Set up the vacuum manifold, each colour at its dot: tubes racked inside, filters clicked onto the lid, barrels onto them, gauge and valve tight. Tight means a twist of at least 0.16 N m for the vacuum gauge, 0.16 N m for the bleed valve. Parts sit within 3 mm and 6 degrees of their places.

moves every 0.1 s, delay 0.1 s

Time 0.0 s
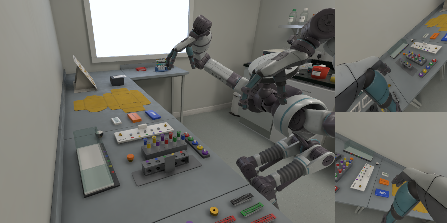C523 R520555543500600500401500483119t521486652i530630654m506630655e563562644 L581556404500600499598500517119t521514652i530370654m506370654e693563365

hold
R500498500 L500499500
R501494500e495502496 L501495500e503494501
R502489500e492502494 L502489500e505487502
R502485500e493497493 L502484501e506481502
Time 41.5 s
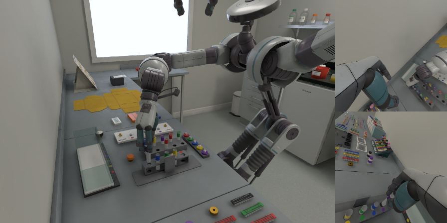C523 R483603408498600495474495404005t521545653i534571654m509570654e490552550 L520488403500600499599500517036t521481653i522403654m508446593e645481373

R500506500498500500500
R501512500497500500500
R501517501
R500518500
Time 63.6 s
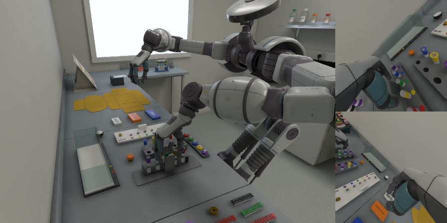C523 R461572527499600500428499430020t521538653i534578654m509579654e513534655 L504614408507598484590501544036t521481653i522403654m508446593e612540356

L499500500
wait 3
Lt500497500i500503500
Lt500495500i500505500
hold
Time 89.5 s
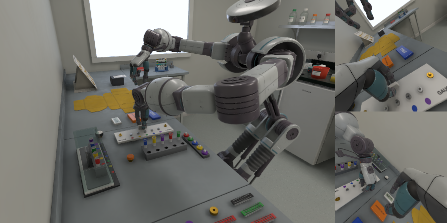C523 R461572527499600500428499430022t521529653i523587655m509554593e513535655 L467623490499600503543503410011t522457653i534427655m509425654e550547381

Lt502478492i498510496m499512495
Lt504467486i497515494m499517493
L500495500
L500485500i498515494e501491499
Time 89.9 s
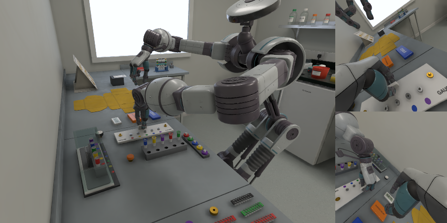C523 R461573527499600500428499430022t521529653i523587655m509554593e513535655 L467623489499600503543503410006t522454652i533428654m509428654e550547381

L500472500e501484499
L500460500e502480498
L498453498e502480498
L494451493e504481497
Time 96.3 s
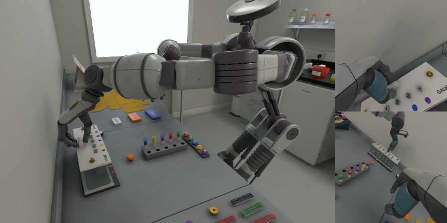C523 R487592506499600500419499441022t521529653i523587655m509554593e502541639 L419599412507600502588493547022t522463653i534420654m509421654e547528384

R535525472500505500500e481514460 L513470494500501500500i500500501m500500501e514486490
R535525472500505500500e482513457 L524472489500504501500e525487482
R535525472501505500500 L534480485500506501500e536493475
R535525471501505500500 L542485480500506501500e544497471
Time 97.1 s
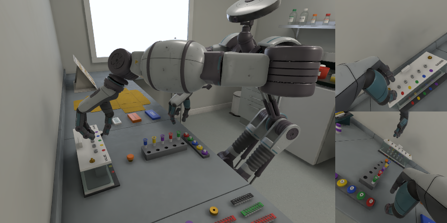C523 R517613482500600500411500454022t521529653i523587655m509554593e489556601 L445583400503600500593497535026t522465653i534419655m509419655e573523368

R525517480500504500500 L547488478500507500500
R513509489 L547488478500506501500
L547487478501506501500e552507487
Re499496499 L547487479501507500500e553508489
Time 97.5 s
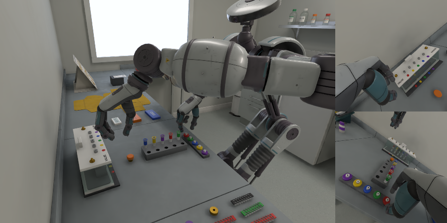C523 R525620475499600500409499458022t521529653i523587655m509554593e489565585 L465578390501600499596499526026t522465653i534419655m509419655e595527359

L546487480500507500500e550510492
L542489480500506500500
L532493484500504500500
L516496492
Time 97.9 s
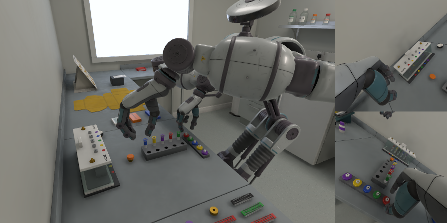C523 R525619476499600500409499458022t521529653i523587655m509554593e489564585 L483573382500600499598500517026t522465653i534419655m509419655e617531356

hold
hold
hold
hold
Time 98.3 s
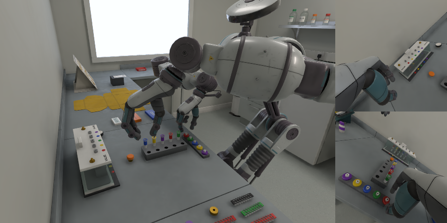C523 R525620476500600500409500458022t521529653i523587655m509554593e489564585 L485572381500600499599500517026t522465653i534419655m509419655e621533355

hold
L501500499
hold
hold
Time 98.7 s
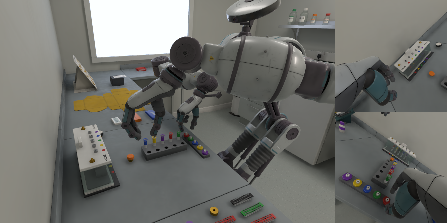C523 R525619476499600500409500458022t521529653i523587655m509554593e489564585 L486572381500600499599500517026t522465653i534419655m509419655e621533355

hold
hold
R498508499
R497516498
R497520498
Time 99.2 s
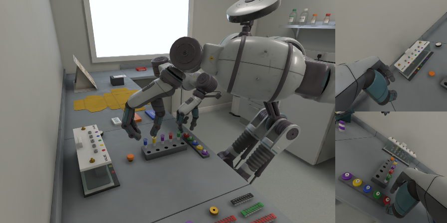C523 R524622475499600500409500458022t521529653i523587655m509554593e489564585 L486572381500600499599500517026t522465653i534419655m509419655e621533355

R499519499
R500512500500500500500
L501500500
hold
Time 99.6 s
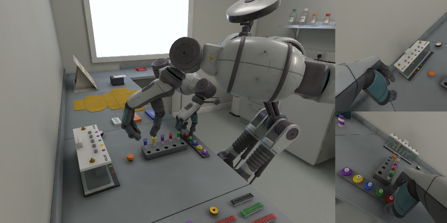C523 R524628475500600500409500458022t521529653i523587655m509554593e490569585 L485572381500600499599500517026t522465653i534419655m509419655e621533355

hold
Rt500502500i500499500
Rt500505500i500496500
Rt500505500
Rt500505500i500496500
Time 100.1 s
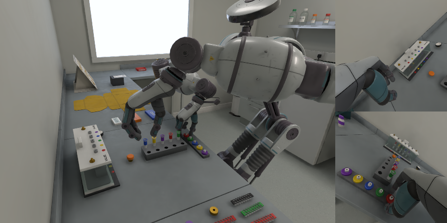C523 R524628475500600500409500458019t521530653i523586655m509554593e490569585 L486572381500600499599500517026t522465653i534419655m509419655e621533355

Rt500499500i500496500
Rt500501500i500498500
Rt501505499i501495499m500500498
Rt501507499m500500496
R500498500t501508499i501494499
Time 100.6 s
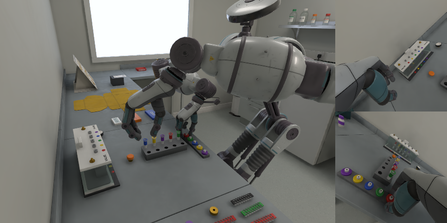C523 R524628475500600500409500458015t521533653i523582655m509554592e490569585 L486572381500600499599500517026t522465653i534419655m509419655e621533355

R500485500m500500496e498488497
R498471499m500500496e496480497
R492460493t500506499i501494499e495475495
R485458486t500507498i501492498m500500497e495474493
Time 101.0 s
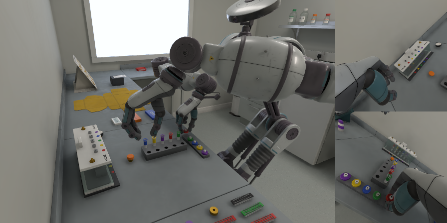C523 R523620475499600500409500458011t522536653i523581655m509555587e489565585 L486572381500600499599500517026t522465653i534419655m509419655e621533355

R473467476500498500500t500508498i501491498m500500497e496477492
R464480469500496500500t500510498i501490498m500500497e497483492
R459489466500496500500m500500497e498489491
R458492466500496500500t501512497i502489497m500501497e499492488
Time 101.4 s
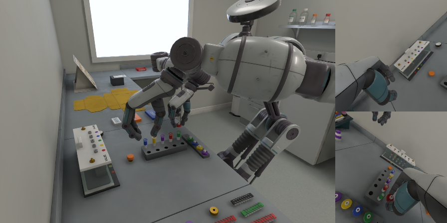C523 R511607464500600501411500455010t521537653i523580655m509555583e487555581 L486572381500600499599500517026t522465653i534419655m509419655e621533355

R458492465499496500500e499493487
R458493465499496500500i502488497m500501498e499493486
R458492465499496500500e500494483
R458493465499497501500e501496479
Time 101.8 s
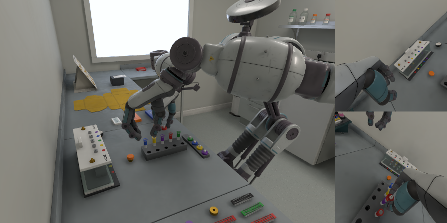C523 R494604449501600501414501450010t522537653i524580655m509556580e487552575 L486572381500600499599500517026t522465653i534419655m509419655e621533355

R458493465499497501500e501496479
R458493465499496501500e502496476
R458493465499496501500e502494476
R458493465498497501500
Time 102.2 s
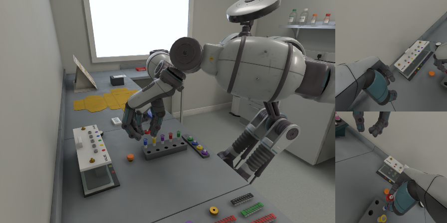C523 R476600435501600501416501445010t522537653i524580655m509556580e487549565 L486572381500600499599500517026t522465653i534419655m509419655e621533355

R458493465499497501500
R458492465499496501500
R458493465499496501500e508495466
R458493465499497501500e511495463
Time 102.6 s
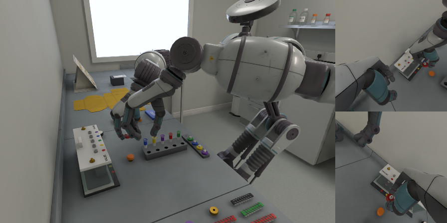C523 R459597420501600501419502441010t522537653i524580655m509556580e490548552 L486572381500600499599500517026t522465653i534419655m509419655e621533355

R458492465499497501500e513494458
R459494466499497501500e516496455
R466500472499497502500e515499460
R475503479499498502500
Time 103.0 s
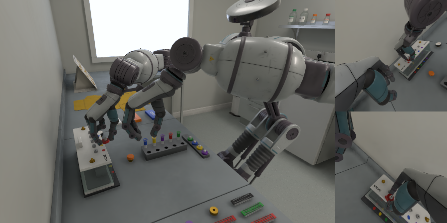C523 R442594406502600501422502437010t522537653i524580655m509556580e495545534 L486572381500600499599500517026t522465653i534419655m509419655e621533355

R486504489
R494502497
R499501500499500501500
R500501501499500501500
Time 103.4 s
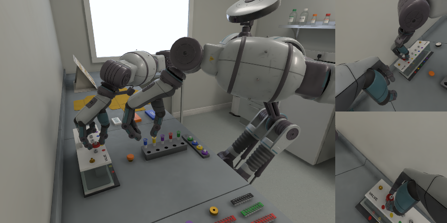C523 R437595401501600500423501436010t522537653i524580655m509556580e500545525 L486572381500600499599500517026t522465653i534419655m509419655e621533355

hold
hold
hold
hold
R498504499
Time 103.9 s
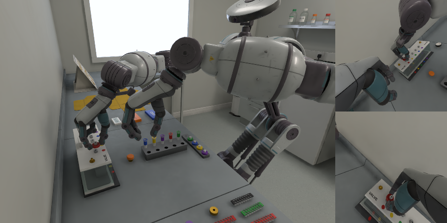C523 R437595401500600500423500436010t522537653i524580655m509556580e499545526 L486572381500600499599500517026t522465653i534419655m509419655e621533355

R497507499
R497507499
R497505499
R499505499t502511497m500500499
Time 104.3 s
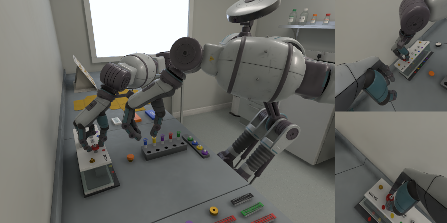C523 R436597401500600500423500436010t522537653i524580655m509556580e500547525 L486572381500600499599500517026t522465653i534419655m509419655e621533355

R500506500
hold
hold
hold
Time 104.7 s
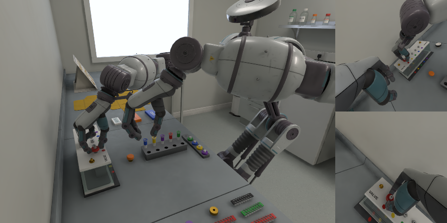C523 R436599401500600500423500436011t522537653i524580655m509556579e500548524 L486572381500600499599500517026t522465653i534419655m509419655e621533355

Rt501509498i501491498
Rt500503499i500497499
Rt500499500i500501500
hold
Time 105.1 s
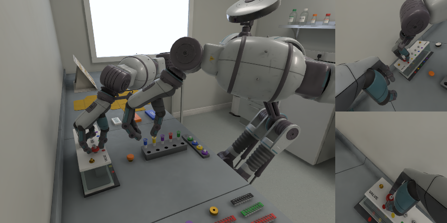C523 R436599401500600500423500436012t522536653i523580655m509556579e500548524 L486572381500600499599500517026t522465653i534419655m509419655e621533355

Rt500499500i500501500
Ri500501500
Rt500497500i500503500
Rt500494500i499506500m500499504
Ri499505500m500500507
